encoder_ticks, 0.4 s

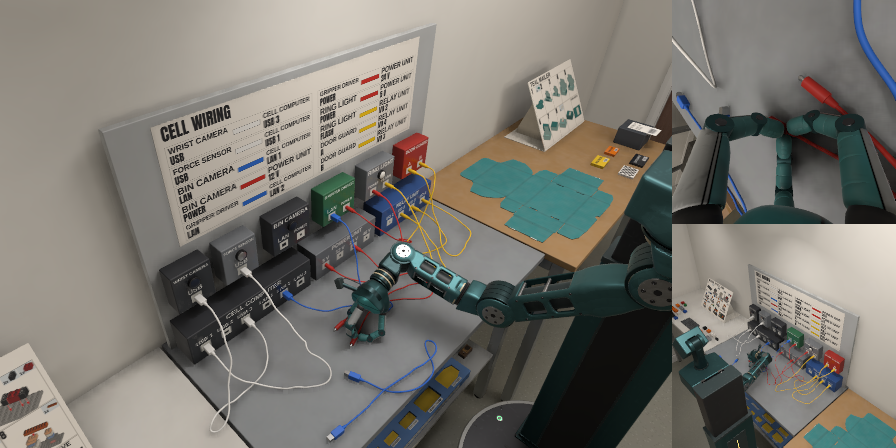R joints 80 42 60 73 -86 103, 361 -498 6, 56 3 -83, -83 -5 -56, 7, tips 0 -9 134, 11 6 137, -12 7 137. Torso joints 535. Base. Camera 965 4 976, -58 -55 -61, -69 72 1
2953,2526,2727,2874,1066,3224,7,0,-9,134,11,6,137,-12,7,137,535,0,0,2048

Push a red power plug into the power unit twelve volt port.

2952,2530,2770,2872,1052,3268,0,0,-6,133,1,1,131,-3,1,130,535,0,0,2048
